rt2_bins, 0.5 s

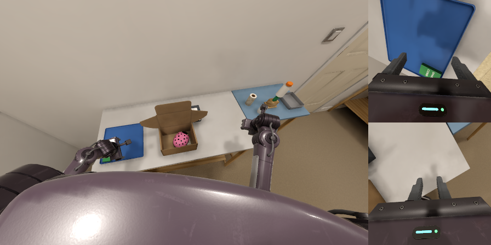R 501 -296 994, 38 -5 -92, -14 -99 0, 30. L 325 432 881, 31 21 -93, -83 -41 -37, 100. Base. Camera 121 10 1605, 52 7 -85, 13 -99 0

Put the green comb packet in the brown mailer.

0 128 129 128 128 128 128 185 106 206 113 136 166 98 23 128 128 128
